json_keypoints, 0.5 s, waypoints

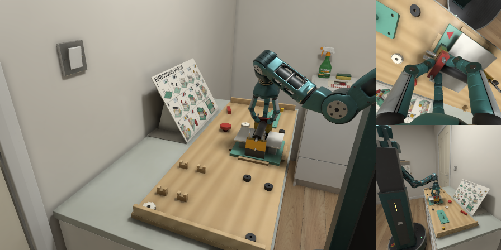R -135 -435 116, -3 3 -100, 100 2 -3, 27, tips 0 -17 157, 22 12 153, -21 12 153. Base. Camera 854 -300 528, -82 -38 -42, -42 91 -1
{"arm": {"points": [-131.2, -438.3, 236.2, -158.3, -435.3, 116.9, -111.0, -434.5, 115.6], "thumb": [0.0, -16.9, 157.2], "index": [21.6, 12.5, 153.0], "middle": [-20.7, 12.0, 153.1]}, "base": [0.0, 0.0, 0.000]}

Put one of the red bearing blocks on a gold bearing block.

{"arm": {"points": [-129.6, -439.7, 264.0, -166.4, -435.4, 145.0, -98.6, -436.0, 143.3], "thumb": [0.0, -32.2, 153.7], "index": [30.3, 17.9, 153.3], "middle": [-32.3, 18.9, 152.2]}, "base": [-0.1, 0.0, -0.001]}
